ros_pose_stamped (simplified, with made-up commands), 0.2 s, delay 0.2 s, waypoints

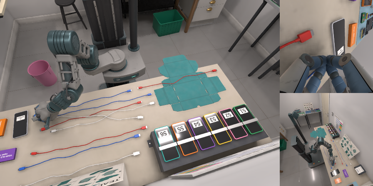R 330 -502 865, -13 -75 -64, -78 -32 54, 0, tips 0 -8 158, 9 0 159, 0 8 158, -10 0 158. Base. Camera 779 -64 1668, -47 17 -86, 29 96 2
pose: {position: {x: 0.3300, y: -0.5018, z: 0.8652}, orientation: {x: 0.803, y: -0.422, z: 0.127, w: 0.402}}
gripper: {position: 0.0000}
thumb: {thumb_x: 0.0000, thumb_y: -0.0084, thumb_z: 0.1584}
index: {index_x: 0.0093, index_y: 0.0000, index_z: 0.1586}
middle: {middle_x: 0.0000, middle_y: 0.0083, middle_z: 0.1577}
ring: {ring_x: -0.0098, ring_y: 0.0000, ring_z: 0.1582}
base: {forward: 0.0000, left: 0.0000, turn_left: 0.000}

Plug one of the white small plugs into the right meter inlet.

pose: {position: {x: 0.3262, y: -0.4953, z: 0.8780}, orientation: {x: 0.805, y: -0.415, z: 0.127, w: 0.403}}
thumb: {thumb_x: 0.0000, thumb_y: 0.0226, thumb_z: 0.1358}
index: {index_x: -0.0337, index_y: 0.0000, index_z: 0.1212}
middle: {middle_x: 0.0000, middle_y: -0.0330, middle_z: 0.1223}
ring: {ring_x: 0.0325, ring_y: 0.0000, ring_z: 0.1224}
base: {forward: 0.0001, left: 0.0000, turn_left: 0.000}
